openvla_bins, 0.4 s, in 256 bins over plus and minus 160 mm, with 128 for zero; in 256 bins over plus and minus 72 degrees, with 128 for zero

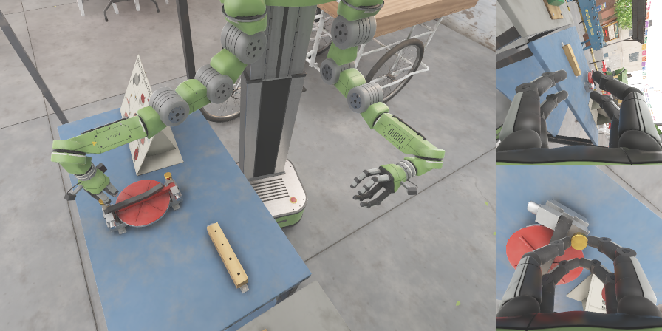R -484 106 995, 0 56 83, -87 -42 28, 18, tips 18 -17 146, 18 17 146, -18 5 142, -18 -5 142. L 348 90 908, -89 46 -5, -34 -73 -59, 36, tips 18 26 147, 18 -26 147, -18 -26 147, -18 26 147. Base. Camera 1768, 4 -61 -79

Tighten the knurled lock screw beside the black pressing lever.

132 130 126 127 148 154 7 128 128 128 128 128 128 128 128 128 128 128 128 128 128 128 128 128 128 73 128 128 128 128 128 128 128 128 128 128 128 128 128 128 128
